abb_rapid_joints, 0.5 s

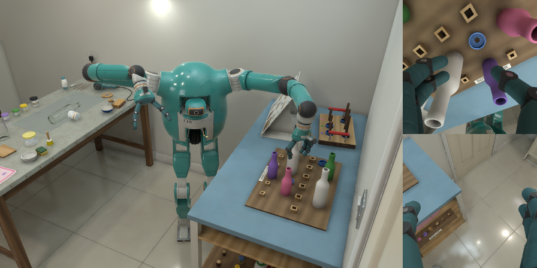R joints 115 88 -74 119 -95 59 -45, 532 -201 348, 72 27 -65, 35 -94 0, 126, tips 0 -75 146, 12 74 147, -12 74 147. L joints 100 67 -80 53 -77 98 -60, 564 427 169, -9 -2 -100, 38 -92 -1, 54, tips 0 36 146, 12 -36 146, -12 -35 147. Torso joints 467. Base. Camera 1798 -74 1037, -86 5 -51, 7 100 -1
T_ROB_R: MoveAbsJ [114.9,88.2,-74.2,119.0,-95.1,59.4,-45.5], vmax, fine, tool0;
T_ROB_R: g_MoveTo 126.1;
T_ROB_R: Set_thumb [0.0,-75.0,145.6];
T_ROB_R: Set_index [11.5,73.7,146.7];
T_ROB_R: Set_middle [-11.5,73.7,146.7];
T_ROB_L: MoveAbsJ [99.5,67.4,-80.2,53.0,-77.3,98.5,-60.0], vmax, fine, tool0;
T_ROB_L: g_MoveTo 54.5;
T_ROB_L: Set_thumb [0.0,36.3,145.5];
T_ROB_L: Set_index [11.5,-35.7,146.4];
T_ROB_L: Set_middle [-11.5,-34.9,147.1];
Set_torso [466.8];
Set_base [0.0,0.0,0.0];

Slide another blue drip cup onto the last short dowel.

T_ROB_R: Set_thumb [0.0,-74.9,145.6];
T_ROB_R: Set_index [11.5,73.6,146.8];
T_ROB_R: Set_middle [-11.5,73.6,146.8];
T_ROB_L: MoveAbsJ [97.1,62.7,-80.0,50.0,-78.3,97.3,-71.9], vmax, fine, tool0;
T_ROB_L: g_MoveTo 54.8;
T_ROB_L: Set_thumb [0.0,35.8,145.6];
T_ROB_L: Set_index [11.5,-35.3,146.3];
T_ROB_L: Set_middle [-11.5,-35.2,147.2];
Set_base [0.2,-0.1,0.0];
